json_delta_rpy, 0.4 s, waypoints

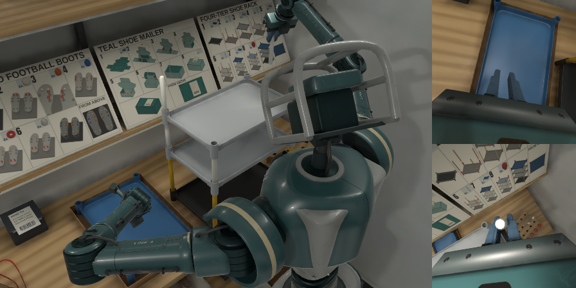R 611 -507 552, 49 -18 -85, -34 -94 0, 15. L 545 228 157, 54 -3 -84, -5 -100 1, 18. Base. Camera -310 601 1127, 60 -53 -60, -67 -74 -1

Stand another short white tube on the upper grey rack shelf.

{"right": {"position": {"x": 36.4, "y": 76.6, "z": -7.8}, "rotation": {"roll": 0.1, "pitch": -0.2, "yaw": 2.3}, "grip": 0.00}, "left": {"position": {"x": 0.0, "y": 0.0, "z": -0.1}}, "base": {"forward": -0.1, "left": 0.0, "turn_left": 0.0}}
